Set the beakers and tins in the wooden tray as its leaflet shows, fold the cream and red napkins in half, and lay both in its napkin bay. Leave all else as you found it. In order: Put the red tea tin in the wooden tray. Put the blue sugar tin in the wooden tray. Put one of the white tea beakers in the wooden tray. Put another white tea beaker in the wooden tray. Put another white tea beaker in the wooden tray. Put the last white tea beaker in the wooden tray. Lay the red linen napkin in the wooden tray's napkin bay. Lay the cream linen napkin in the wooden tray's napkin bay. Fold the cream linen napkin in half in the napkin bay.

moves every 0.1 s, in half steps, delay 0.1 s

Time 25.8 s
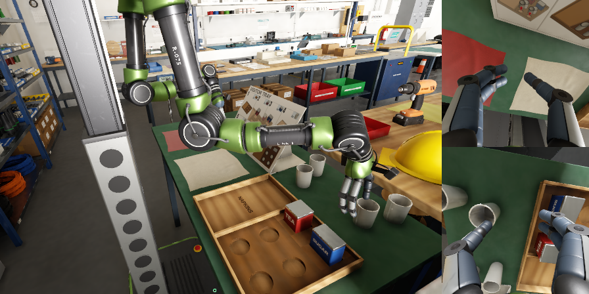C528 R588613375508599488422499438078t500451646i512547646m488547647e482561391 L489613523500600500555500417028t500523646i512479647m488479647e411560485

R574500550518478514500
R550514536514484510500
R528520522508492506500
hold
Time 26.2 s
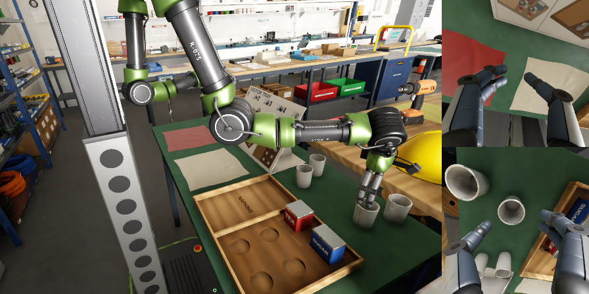C528 R600614383500600499430499428078t500451646i512547646m488547647e501556388 L489613523500600500555500417028t500523646i512479647m488479647e411560484

hold
hold
hold
hold
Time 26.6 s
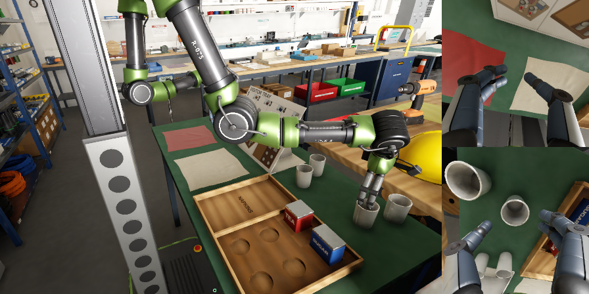C528 R601616384500600500431499428078t500451646i512547646m488547647e504555388 L489613523500600500555500417028t500523646i512479647m488479647e411560484

hold
R498520498
R500540498t500503500i500496500m500496500
R500556498t500511500i500488500m500488500
R500558498t500511500i500488500
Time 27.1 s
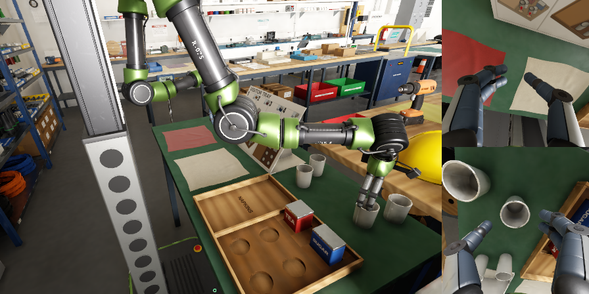C528 R601619384500600500431499428078t500452646i512546646m488547647e504555388 L489613523500600500555500417028t500523646i512479647m488479647e411560484

R498552498t500511500i500488500m500488500
R498544500t500504500i500499500m500499500
R498528500t500507498i500495499m500495499
Rt500516496i500489498m500488497
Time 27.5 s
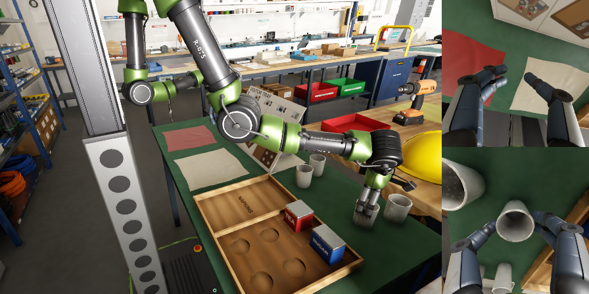C528 R601628383500600500431499428054t500463646i512534647m488535647e506554387 L489613523500600500555500417028t500523646i512479647m488479647e411560484

Rt500525493i500481496m500480496
Ri500481496m500480496
Rt500525493i500479495m500478495
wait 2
R496476500
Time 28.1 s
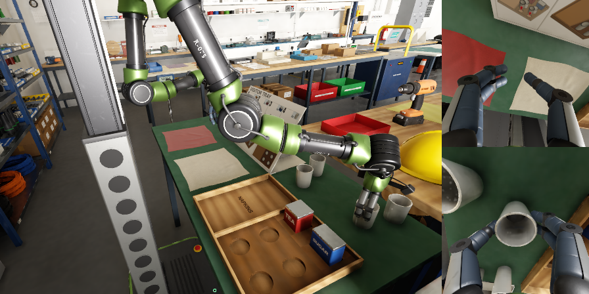C528 R601630383500600499431499428049t500467645i512532646m488533646e507554387 L489613523500600500555500417028t500523646i512479647m488479647e411560484

R492450500
R478428496502498498500
R454422492502496498500
R422424484500494500500
